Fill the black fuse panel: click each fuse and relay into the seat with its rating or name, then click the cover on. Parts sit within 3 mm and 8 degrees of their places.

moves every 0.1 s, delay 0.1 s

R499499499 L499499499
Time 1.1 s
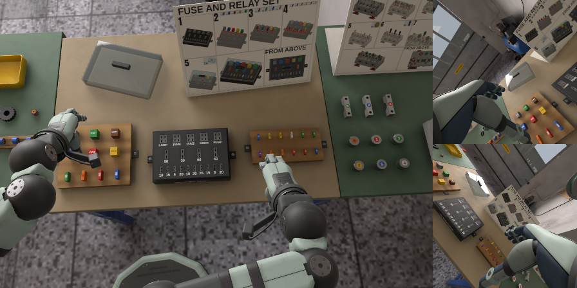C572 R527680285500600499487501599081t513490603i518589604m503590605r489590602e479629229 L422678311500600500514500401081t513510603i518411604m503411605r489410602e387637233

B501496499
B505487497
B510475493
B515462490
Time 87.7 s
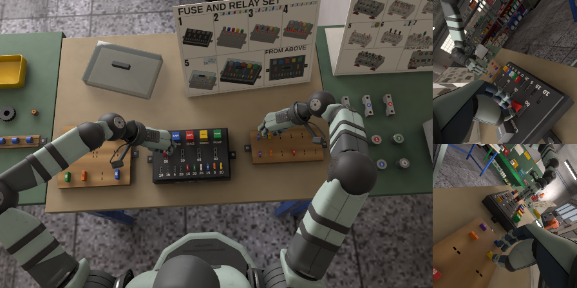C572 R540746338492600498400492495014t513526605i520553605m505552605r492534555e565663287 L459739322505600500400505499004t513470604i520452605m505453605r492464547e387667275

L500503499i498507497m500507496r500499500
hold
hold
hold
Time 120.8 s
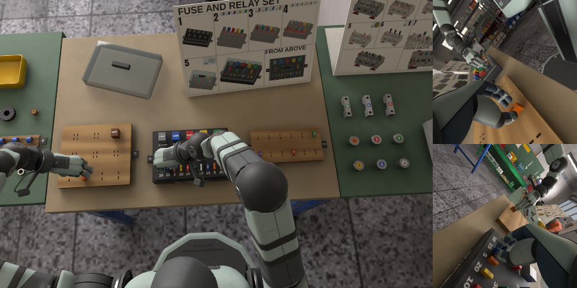C572 R462744311495600499400495500000t512534604i519546605m506547604r491536547e519647278 L398746305504600499400504494017t512476605i520446605m505446605r492466555e364674244

R504510499 L501505500
R504509499 L502503500
hold
hold
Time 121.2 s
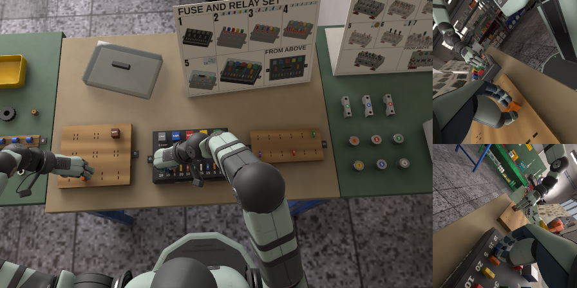C572 R462745311496600500400496500000t513535604i519546605m506547605r491536547e518647278 L397748305504600499400504494017t512476605i520446605m505446605r492466555e364675245

hold
R502503499t501512496i499494498m499494498 L500499500
R501499499t500501500i500499500m500499500 Lt501498500i500501500m500502500
R500499499t500499500i500501500m500501500 L501499500t501494500i500504500m500505500
R501499499 Lm500505500
Rt500500499i500501499m500501499 Lt500495500i500504500m500505500
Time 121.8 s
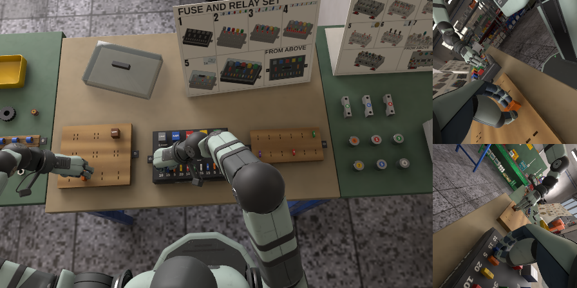C572 R462744312497600499400497501002t513533605i520547606m506548605r491536547e517647277 L397748306504600499400504494014t513474605i520447605m505447605r492466555e364675245

Ri500501500m500501500 Lt500495500i500505500m500505500
Rt500498500i500503500m500503500 Lm500505500
Rt500498500 Lt500500499m500500499
Ri500501500 Lt500493497m500503498
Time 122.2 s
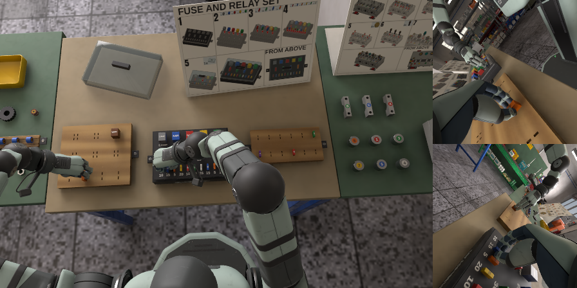C572 R462744312497600499400497501005t513532604i520549605m506550605r491536547e517647277 L397748306504600499400504494006t513470605i520451606m505452606r492466555e364675245

Rt500498500m500499500r500500501 Lt501487495i499504498m500505497r500500498
Rt500497500 Lt502483494i499505498m499507497
R501498499t500496500i500501500m500500499 L501498499m499508497r500500497
R501492499t500494500i500502500m500502500r500499503 L501495499t501486495i499506498
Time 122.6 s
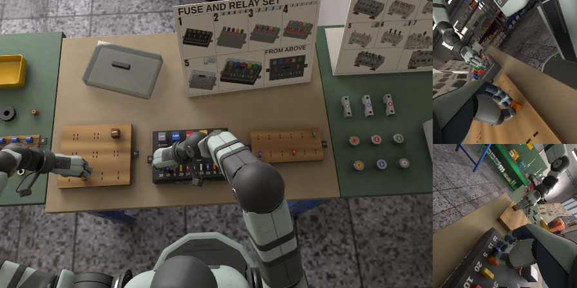C572 R462744311497600499400497501007t512531604i520550605m506551605r491536547e517647277 L397748306504600499400504494005t513469604i520451605m506452605r492466554e364675245

R503485499t500494501m499502501r501498505 L501490499i499507497r500500498
R513481500r501498506 L501482499r500500498
R525480502500499501500t500499500m499501500 L503475499
R540486505t500501500r500500503 L512468500r500500498
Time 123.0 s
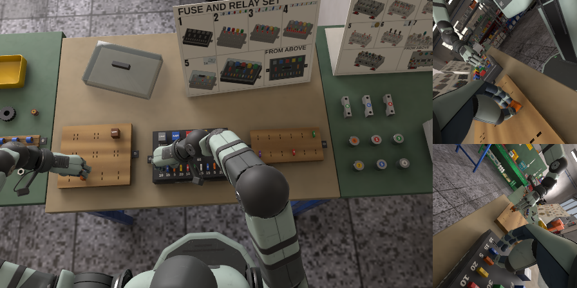C572 R464739312497600499400497500015t512525604i520552605m506552606r492534552e520644275 L397744306504600499400504494004t513469604i520452605m505452606r492466552e364673244

R550493507 L523467502
R554498507500499500500 L536476505i498506498r500500498
R555499507500499501500r500500501 L546487508
R554499507 L551495508e507499520
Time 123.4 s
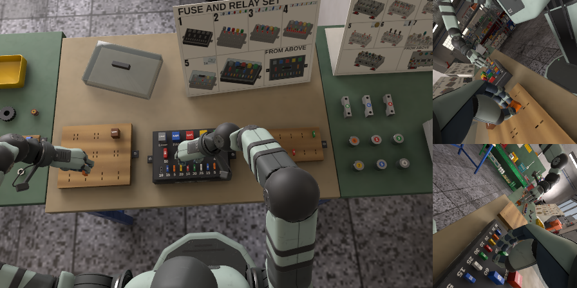C572 R483736314496600499400496499014t512526604i520552605m505553605r492534555e532641274 L406732307504600499400504494004t513469604i520452605m505452606r492466549e366669244

R553499507500499500500 L552498508r500499499
R554499507500499500500 L554500508
R554500507 L553500508
R555500507500499501500 L554499508
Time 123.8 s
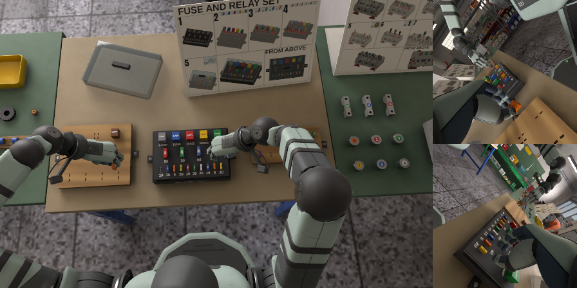C572 R505735318495600499400495498014t512526604i520552605m505553605r492534555e545641274 L427731311503600498400503494004t513469604i519451605m505452606r492465548e370667253

R555499507 L554499508m500507496r500499499
R554499507 L553499509
R554499507500499500500 L553500509e528497531
R553499507 L551500508e530499530
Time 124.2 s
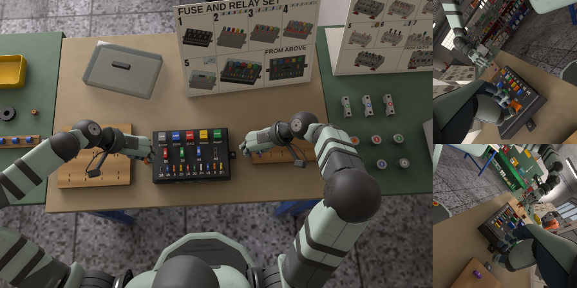C572 R528736321494600499400494497014t512526604i520552605m505553605r492534555e558644273 L450731316503600498400503494004t513469604i519451605m505452605r492464547e380663265

R552501507500499501500 L551499508e533499528
R549506507 L552499508e536499527
R544512506 L552500508
R530517504500499500500 L551500508
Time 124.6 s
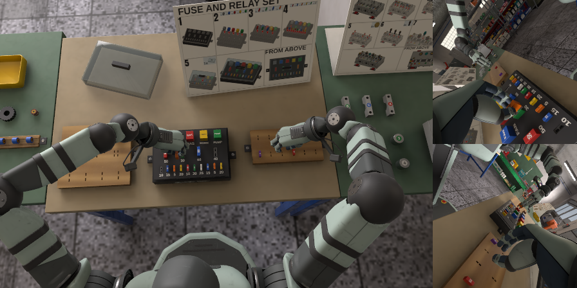C572 R550737324492600499400492496014t512526604i520552605m505553605r492534555e570651273 L472731320503600499400503494004t513469604i519451605m505452605r492464547e394662277

R515520501 L547502508
R504513500 L538507506
L528512504
L517514501
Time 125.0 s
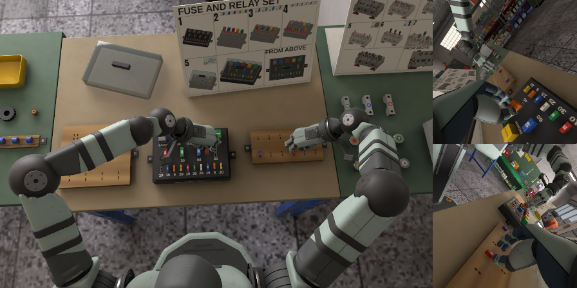C572 R559744325492600498400492495014t512526604i520552605m505553605r492534555e575658276 L492733323503600499400503494004t513469604i519451605m505452605r492464547e410663285

L507513500
L501509500
hold
hold
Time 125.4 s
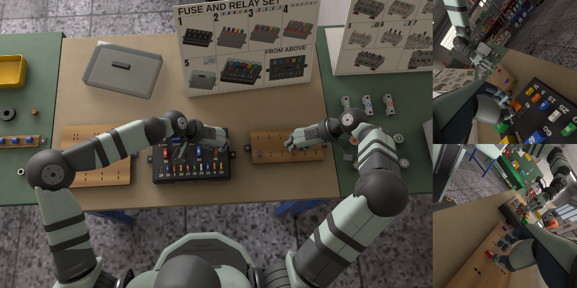C572 R559744325492600499400492495014t512526604i520552605m505553605r492534555e575658277 L497738324503600499400503494004t513469604i519451605m505452605r492464547e415666288

L499499498
hold
hold
L498499499
R497499498 L497499499
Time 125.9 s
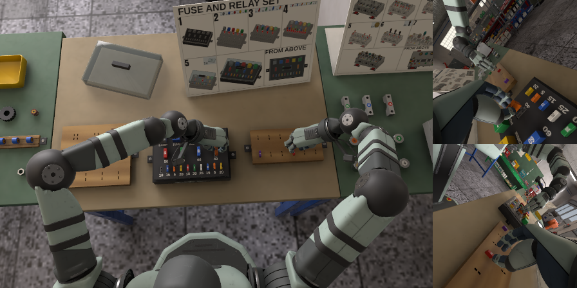C572 R559744325492600499400492495014t512526604i520552605m505553605r492534555e575658277 L497738324503600499400503494004t513469604i519451605m505452605r492464547e415666288

hold
hold
hold
R499502499 L499502499499503499500
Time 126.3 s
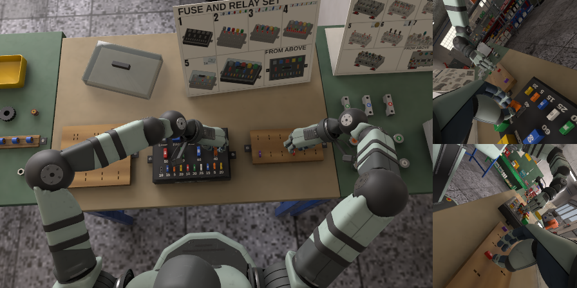C572 R558744325492600499400492495014t512526604i520552605m505553605r492534555e574657277 L496738324503600499400503494004t513469604i519451605m505452605r492464547e414666288

R499505498 L498504500498505498500
R499506499 L498506500498504499500
R499505499 L498506500
hold
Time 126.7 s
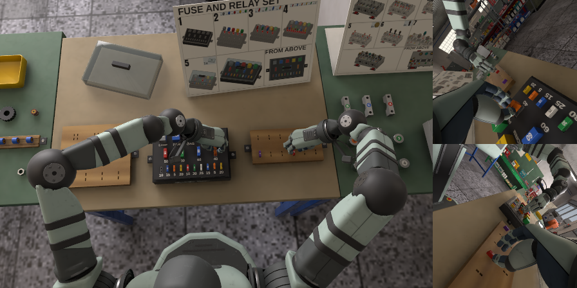C572 R558746325492600499400492495014t512526604i520552605m505553605r492534555e574658277 L496740324505600497400505499004t513469604i519451605m505452605r492464547e414668289

L499502498
R499499499499500500500 L499502499
hold
hold
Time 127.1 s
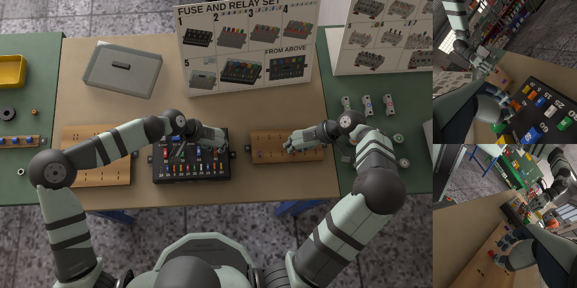C572 R558747325492600498400492495014t512526604i520552605m505553605r492534555e574659278 L496740324505600497400505499004t513469604i519451605m505452605r492464547e415668290

L499503499
L499504499
hold
L498504499
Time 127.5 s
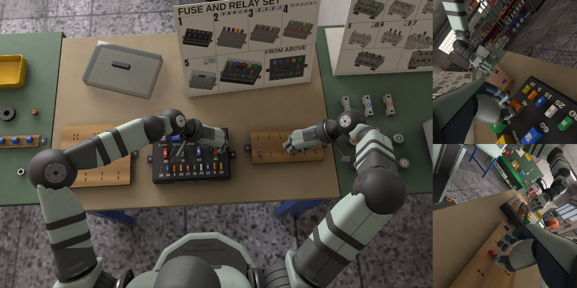C572 R558747325492600498400492495014t512526604i520552605m505553605r492534555e575659278 L496740324505600497400505499004t513468604i519451605m505453605r492464547e415668290

hold
hold
R499502499 L498504499t500484494i499508497m499508497
R499504498 L498506498t501478490i498512495m499512494
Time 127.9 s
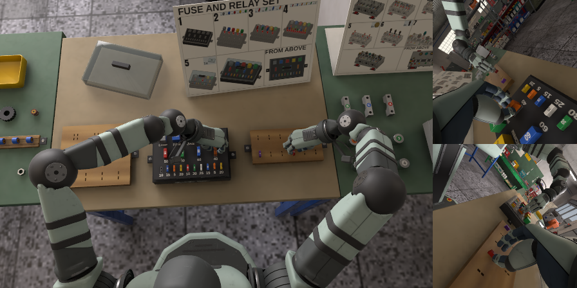C572 R558747325492600498400492495014t512526604i520552605m505553605r492534555e575659278 L496741325505600497400505499004t513468604i519451605m505452605r492464547e415668290

R499506498 L498509498t502477490
R499506499 L498510498
R499505500 L497511498
R499505500 L497512498
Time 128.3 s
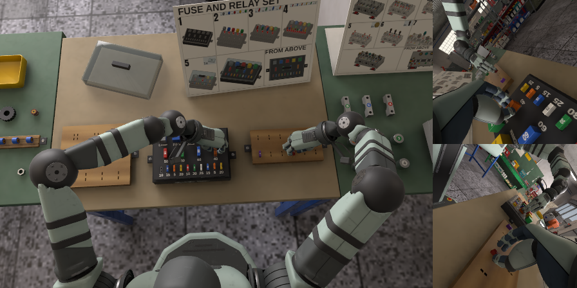C572 R558749325492600498400492495014t512526604i520552605m505553605r492534555e574660279 L496742324505600497400505499003t512468604i519452605m506453605r492464547e415669290

L497512498
L497509498
hold
hold
